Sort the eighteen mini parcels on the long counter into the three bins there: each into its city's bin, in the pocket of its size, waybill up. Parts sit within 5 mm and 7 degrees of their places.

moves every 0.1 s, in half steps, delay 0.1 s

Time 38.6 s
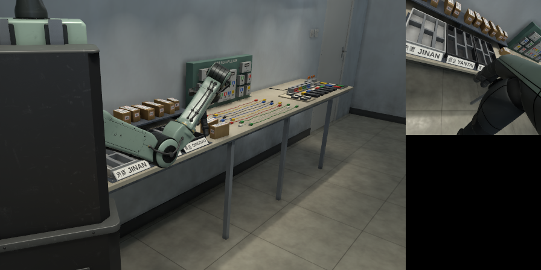C520 R496615592500600500466500594115t519487648i527625649m505626650r484626645e464610516

hold
Rm500498500
Ri497500500m500477498r500488501
Ri495500500m501448482r500451492
Ri493500499m502435455r502430465
Rm502453450r503440438
Rm502479464r504472444
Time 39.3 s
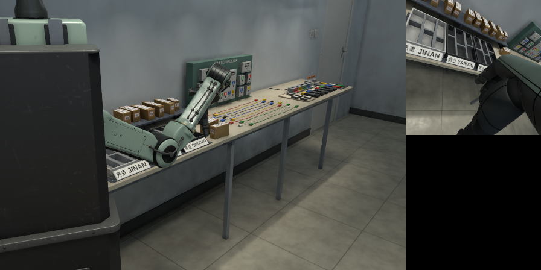C520 R496615592500600500466500594086t519487648i521622649m506563619r484563625e464610516

Rm501495485r501494469
Rm501498492
Ri500501500m500500494
R493500497501498496500t500503501i500497500r500500499
R481500493503498493500t500507501i500494500
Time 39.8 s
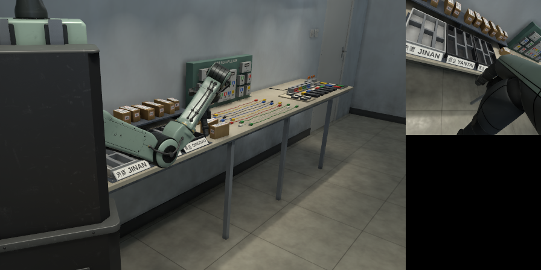C520 R496615592500600500466500594080t520487647i520621650m508552591r486548580e464610516

R466500489506496485500t500510501i500491500
R453500484509494478500t500511500i500490500
R445500481510492474500t500510500i500490500
R440500479510492474500t500510500i500489500
R442502478510492474500t500511500i500489500
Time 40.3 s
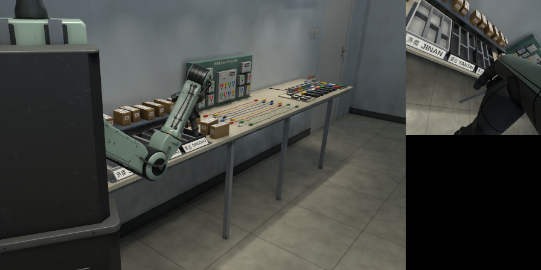C520 R485615588519598508461500592058t520502649i520606650m508553590r486549580e455620513

R445502481512492475500t500512500i500489500
R455502484510494480500t500511500i500495500
R468502488505496487500t500509500i500496500
R481500493503496493500i500492500m500500499r500500499
Rt500498500i500499500m501500500r500499500
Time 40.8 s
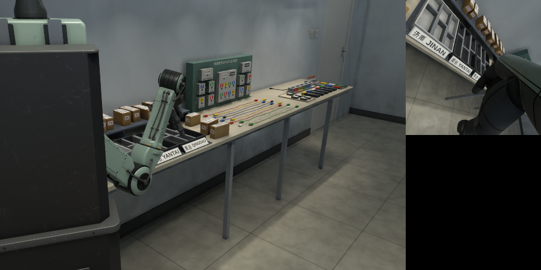C520 R473615584537591519456500590035t520519649i520593650m508553590r486549579e442632509

Rt499500500i499500500m500500501r500500501
Rt500501500m500500501r500500501
hold
R500494500
R500480500e499480502
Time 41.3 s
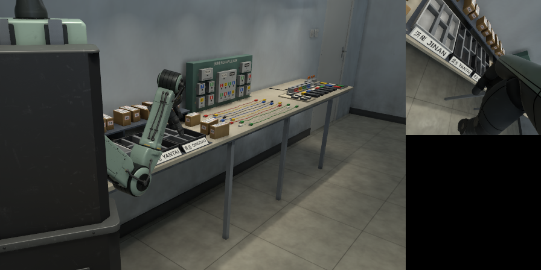C520 R473615584537591519456500590034t520519649i519592650m508552590r486548580e442632509

R500464500e498464499
R498454499e499456502
R498456499e501458503
R500462500e500460500
R500476500e496470494
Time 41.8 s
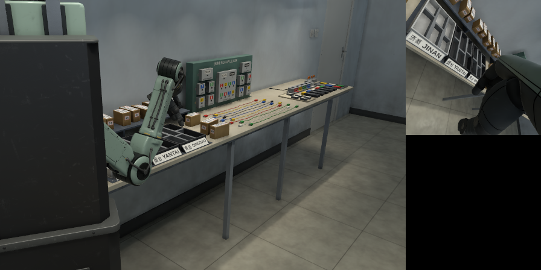C520 R473604584537591519456500590034t520519649i519593650m508552590r486548580e443623509

hold
hold
hold
hold
hold
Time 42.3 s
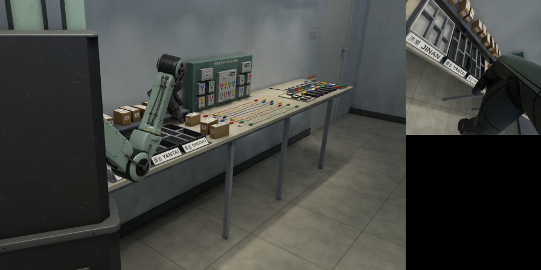C520 R473603584537591518456500590034t520519649i519593650m508552590r486548580e442619509

B500500499
B500500495
R500498500 B500500487
B500500479
R503500499 B500500473
B500500467
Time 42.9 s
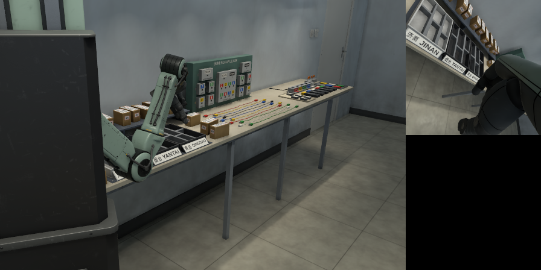C520 R479602582538591517459500591034t520519649i519593650m508552590r486548580e445619508

B500500460
B500500454
B500500449
R503500499 B500500445
B500500441
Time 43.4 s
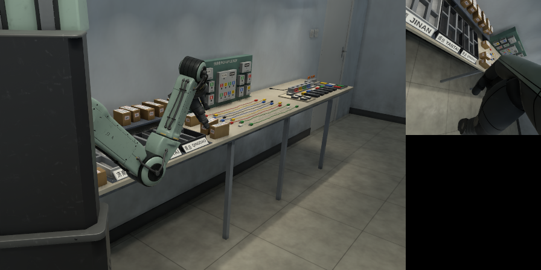C520 R501602569540591511474500597034t520519649i519593650m508552590r486548580e456619501

B500500438
B500500436
B500500435
B500500434
B500500433
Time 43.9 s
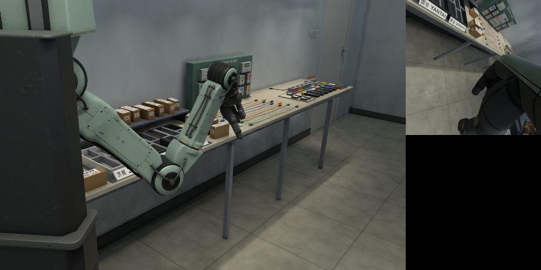C520 R531603544541591501498500600034t520519649i519593650m508552590r486548580e471619488

B500500434
B500500437
B500500439
B500500442
B500500446
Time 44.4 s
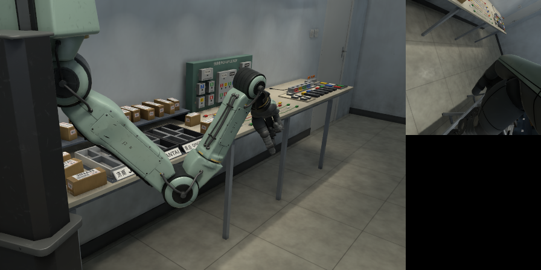C520 R555602510540591491523500597034t520519649i519593650m508552590r486548580e482619472

B500500451
B500500456
B500500462
B500500469
R499498502 B500500475
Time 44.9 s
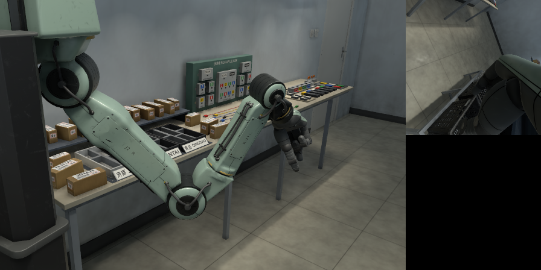C520 R566602483538591484540500592034t520519649i519593650m508552590r486548580e488619458

B500500482
R499500504 B500500489
hold
hold
B500500500
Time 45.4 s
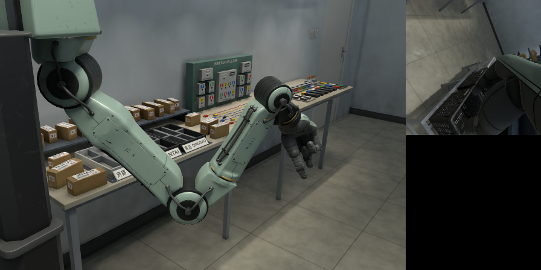C520 R568602474537591482546500589034t520519649i519593650m508552590r486548580e489619454

B502500500
B506500500
B512500500
B519500499
B525500499
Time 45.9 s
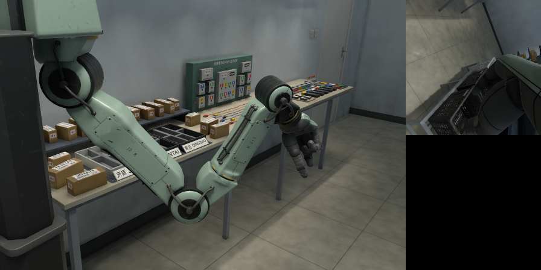C520 R570602476537591482546499589034t520519649i519593650m508552590r486548580e492619458

B530500499
B536500499
B541500499
B545500499
B549500499
